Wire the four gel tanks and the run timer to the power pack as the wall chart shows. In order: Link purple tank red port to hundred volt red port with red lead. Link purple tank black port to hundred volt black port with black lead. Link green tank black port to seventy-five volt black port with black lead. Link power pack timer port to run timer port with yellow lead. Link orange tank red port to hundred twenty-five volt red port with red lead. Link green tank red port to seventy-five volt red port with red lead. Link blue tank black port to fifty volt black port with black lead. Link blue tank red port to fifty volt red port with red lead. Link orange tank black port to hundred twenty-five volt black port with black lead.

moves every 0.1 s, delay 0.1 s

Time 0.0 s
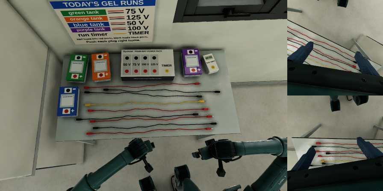C572 R568729253500600500404500471110e643687252 L491735254499600500404499471110e433690207

hold
R500498500 L500498500
R500492500e500492500 L500492500e500492500
R500483500e500483500 L500483500e500483500
R500476500e500477500 L500476500e500477500
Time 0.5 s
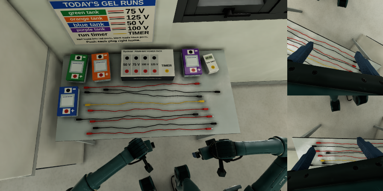C572 R568725253500600501404500471110e643683252 L491731254499600500404499471110e433686207

R500473500e499476500 L500472500e501476500
R500475500e499477500 L500475500e501477500
R500478500e500478500 L500478500e500478500
R500479500e500478500 L500479500e500478500
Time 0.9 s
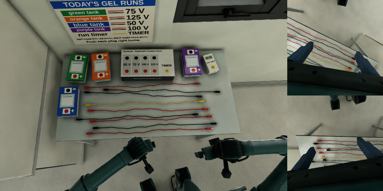C572 R569715253500600501404500471110e643673252 L491721254499600500404499471110e433677207

R500478500e500478500 L500478500e500478500
R500479500e500479500 L500479500e500479500
R500481500e500480500 L500481500e500480500
R500486500e501482501 L500486500e499482500
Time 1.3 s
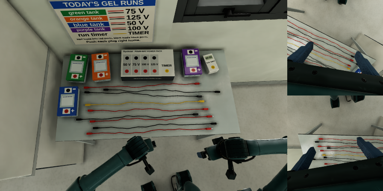C572 R569706253500600501404500471110e643665252 L491712254499600500404499471110e433668207

R500493500e501488501 L500493500e499489500
R500498500
hold
hold
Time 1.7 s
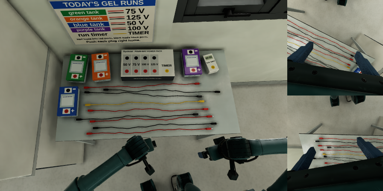C572 R569704253500600500404500471110e643662252 L491710254499600500404499471110e433665207

hold
hold
B505502497
B514505493
B526509487
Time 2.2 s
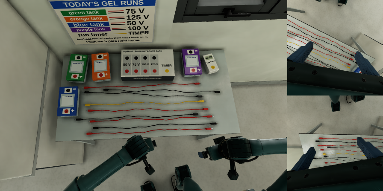C572 R568704254500600501404500472110e642662254 L491710255499600500404499472110e432665210

B537513481
B547516476
B554519472
B560520469
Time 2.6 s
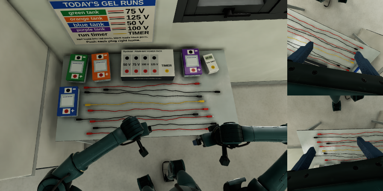C572 R562704269500600501402500478110e637662263 L485710275499600500402499478110e423665234

B563521467
B564521467
B563521467
B560520468
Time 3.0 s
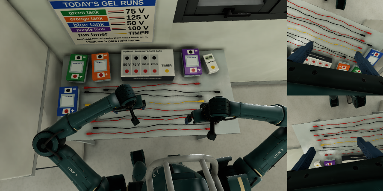C572 R556704290500600501401500488110e630662277 L480710305499600500401499488110e415665269

B555519471
B548517475
B539514480
B529510485
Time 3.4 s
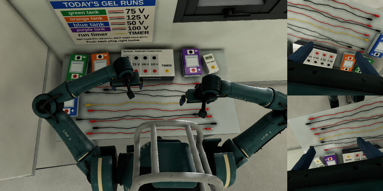C572 R552704308500600500400500495110e625662289 L478710328499600500400499495110e410665297

B518506490
hold
hold
hold
